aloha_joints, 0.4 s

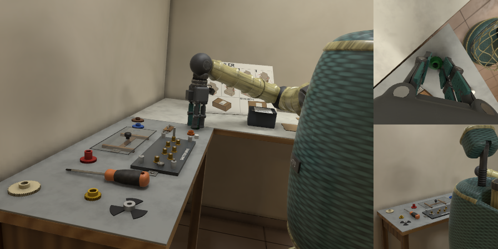R joints 146 100 47 133 -87 -106 8, 447 -495 27, -1 0 -100, -48 88 0, 30. Torso joints 449. Base. Camera 405 589 293, 7 -97 -25, -99 -9 9
[2.552, 1.748, 0.827, 2.313, -1.521, -1.846, 0.132, 0.27, 0.449, 0.000, 0.000, 0.000]

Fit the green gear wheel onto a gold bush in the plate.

[2.551, 1.749, 0.827, 2.312, -1.521, -1.846, 0.131, 0.00, 0.449, 0.000, 0.000, 0.000]
